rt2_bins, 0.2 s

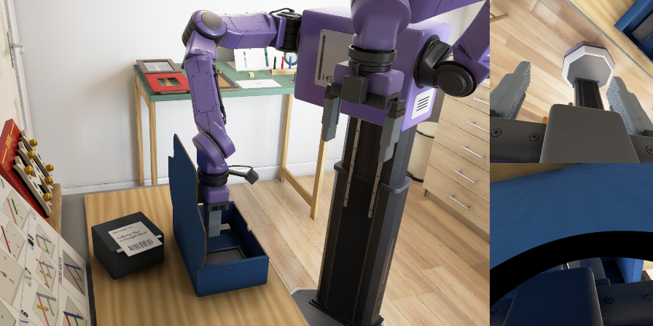R 533 -64 62, 0 0 -100, -46 -89 0, 21. L 528 258 382, 0 0 -100, 0 -100 0, 94. Camera 1179 592 677, -68 -59 -44, -68 73 5

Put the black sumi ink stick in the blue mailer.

0 128 128 116 128 128 128 254 128 128 128 128 128 128 0
